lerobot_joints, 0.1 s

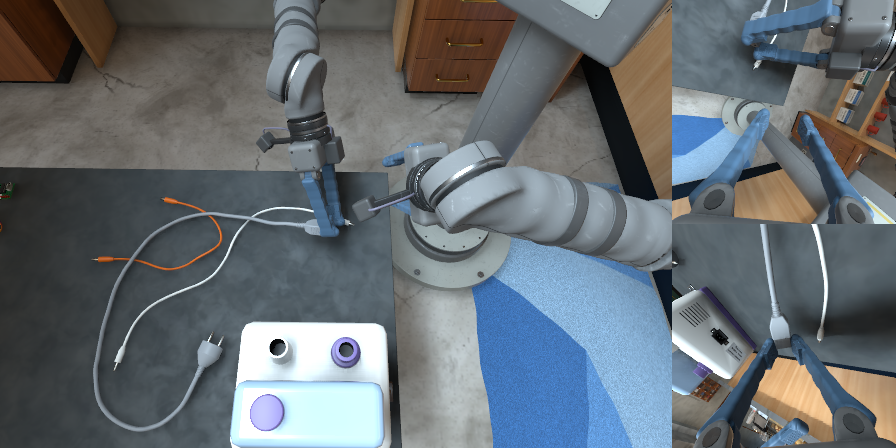R joints 57 27 -58 89 -131 78 84, 625 -8 61, 25 57 -78, -77 -38 -52, 21. L joints 71 28 -62 84 -114 113 -14, 527 40 152, -27 -50 -82, -45 -69 57, 46. Camera 846 227 719, -31 -31 -90, -72 69 1
{"right_j1.pos": 57.3, "right_j2.pos": 27.2, "right_j3.pos": -58.4, "right_j4.pos": 89.4, "right_j5.pos": -131.2, "right_j6.pos": 78.0, "right_j7.pos": 84.4, "right_grip.pos": 17, "left_j1.pos": 71.2, "left_j2.pos": 28.2, "left_j3.pos": -61.8, "left_j4.pos": 84.4, "left_j5.pos": -113.5, "left_j6.pos": 112.6, "left_j7.pos": -14.3, "left_grip.pos": 37}

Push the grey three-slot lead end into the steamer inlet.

{"right_j1.pos": 45.0, "right_j2.pos": 34.9, "right_j3.pos": -48.7, "right_j4.pos": 96.2, "right_j5.pos": -116.6, "right_j6.pos": 63.5, "right_j7.pos": 65.6, "right_grip.pos": 0, "left_j1.pos": 68.8, "left_j2.pos": 24.5, "left_j3.pos": -59.7, "left_j4.pos": 77.5, "left_j5.pos": -110.6, "left_j6.pos": 110.6, "left_j7.pos": -17.2, "left_grip.pos": 37}
